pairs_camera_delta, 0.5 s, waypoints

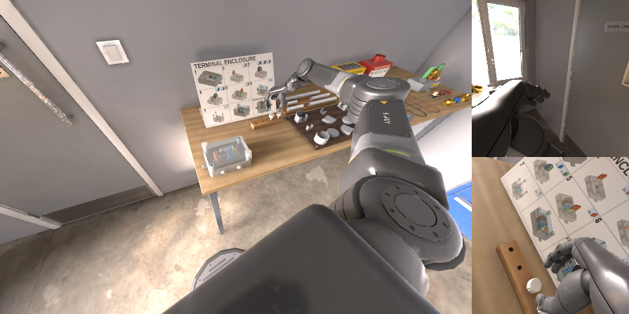R 187 -246 786, -1 63 78, -81 -46 36, 40, tips 15 19 124, 24 74 125, 6 74 125, -10 40 66, -21 39 59. L -536 111 40, -33 -11 94, 93 12 34, 96, tips 15 12 123, 21 -106 124, 4 -106 125, -13 -107 122, -28 -104 102. Base. Head -32 50. Camera 553, 0 -63 -78

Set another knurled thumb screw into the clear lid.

R: position x=+1 y=+16 z=+20 rotation rx=+0.1 ry=+0.4 rz=-0.3 grip=-4 thumb thumb_x=+0 thumb_y=+0 thumb_z=+1 index index_x=+0 index_y=-2 index_z=+0 middle middle_x=+0 middle_y=-1 middle_z=+1 ring ring_x=+0 ring_y=+0 ring_z=+0 little little_x=+0 little_y=+0 little_z=-1 | L: position x=+0 y=+0 z=+0 rotation rx=+0.0 ry=+0.1 rz=+0.0 | base forward=+0 left=+0 turn_left=+0.0
